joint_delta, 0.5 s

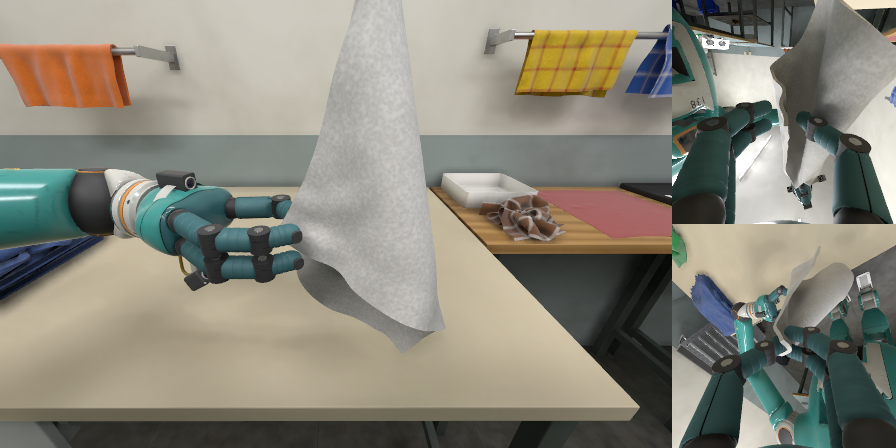R joints 84 42 -29 96 101 -103 -164, 431 -40 1173, -2 48 -88, -54 -75 -40, 0, tips 0 -5 142, 12 9 145, -12 8 145. L joints 51 47 -55 82 -22 69 -11, 401 33 968, -33 -94 1, 94 -33 -1, 27, tips 0 23 146, 12 -21 146, -12 -21 147. Torso joints 486. Base. Head 0 26. Camera 200 0 1074, 90 0 -44, 0 -100 0

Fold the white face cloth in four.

Rt500520487i500483492m500483492 L500498499503498494501501t500500500i500499500m500499500 B500500500
